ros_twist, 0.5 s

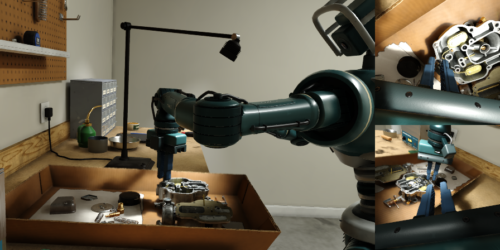R 409 217 178, 6 98 -21, 91 4 42, 12. L 406 396 86, 0 1 -100, -100 -4 0, 12. Camera -231 1007 368, 67 -73 -16, -73 -68 6

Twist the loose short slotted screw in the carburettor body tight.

right_twist: {linear: {x: 0.000, y: 0.000, z: 0.000}, angular: {x: 0.00, y: 0.00, z: 0.00}}
right_gripper: {position: 0.012}
left_twist: {linear: {x: 0.000, y: 0.000, z: 0.000}, angular: {x: 0.00, y: 0.00, z: 0.87}}
left_gripper: {position: 0.005}
